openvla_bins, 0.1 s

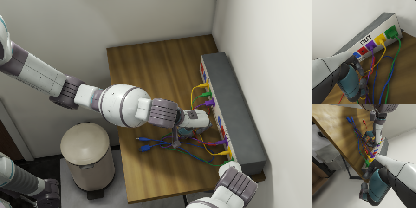R 262 270 1174, 47 59 66, -17 -67 72, 5, tips 24 40 133, 26 77 135, 9 54 93. L 139 107 1400, 1 46 89, -92 36 -18, 1, tips 24 -42 133, 27 -74 136, 9 -54 93. Base. Camera 1205, -1 -59 -81

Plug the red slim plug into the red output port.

128 128 128 128 128 128 10 128 128 128 128 128 128 128 128 128 128 128 128 128 128 128 4 128 128 128 128 128 128 128 128 128 128 128 128
